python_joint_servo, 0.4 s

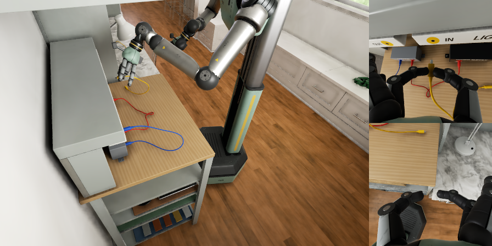R joints -1 48 -52 137 14 -67 115, 410 -118 120, 63 20 -75, 45 -88 14, 24, tips 0 -22 129, 23 102 129, 0 20 130, -23 103 129. L joints 36 29 -46 103 23 -101 118, 657 254 223, 53 41 -75, 31 -91 -28, 6, tips 0 14 129, 23 -103 128, 0 -10 131, -23 -100 131. Torso joints 922. Base. Camera 473 1108 783, -11 -69 -71, -99 11 5
right.servo_j([-0.025, 0.832, -0.908, 2.396, 0.237, -1.169, 2.016])
right.gripper.move(0.024)
right.move_thumb(0.000, -0.022, 0.129)
right.move_index(0.023, 0.102, 0.129)
right.move_middle(0.000, 0.020, 0.130)
right.move_ring(-0.023, 0.103, 0.129)
left.servo_j([0.636, 0.505, -0.800, 1.793, 0.400, -1.757, 2.063])
left.gripper.move(0.006)
left.move_thumb(0.000, 0.014, 0.129)
left.move_index(0.023, -0.103, 0.128)
left.move_middle(0.000, -0.010, 0.131)
left.move_ring(-0.023, -0.100, 0.131)
torso.move(0.922)
base.move(0.000, 0.000, 0.000)

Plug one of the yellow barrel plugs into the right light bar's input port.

right.servo_j([-0.025, 0.833, -0.910, 2.397, 0.240, -1.169, 2.014])
left.servo_j([0.644, 0.491, -0.774, 1.755, 0.394, -1.731, 2.037])
left.gripper.move(0.000)
left.move_thumb(0.000, -0.005, 0.116)
left.move_middle(0.000, 0.017, 0.107)
